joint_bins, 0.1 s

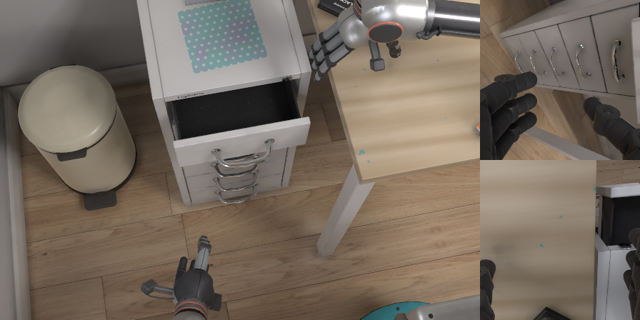R joints 102 -5 -86 71 100 -97 -14, 600 96 431, 0 0 -100, 0 100 0, 126, tips 0 -75 145, 23 74 147, 0 74 147, -23 74 147. L joints 83 112 -140 125 -69 -15 -67, 354 444 181, 78 -17 -60, 49 -42 76, 46, tips 0 33 145, 23 -31 147, 0 -31 147, -23 -31 147. Torso joints 386. Camera 65 407 1396, 36 -6 -93, -19 -98 -1

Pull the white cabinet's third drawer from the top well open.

129 128 129 127 129 127 127 255 128 128 128 128 128 128 128 128 128 128 128 128 109 105 137 131 147 98 130 94 128 128 128 128 128 128 128 128 128 128 128 128 124
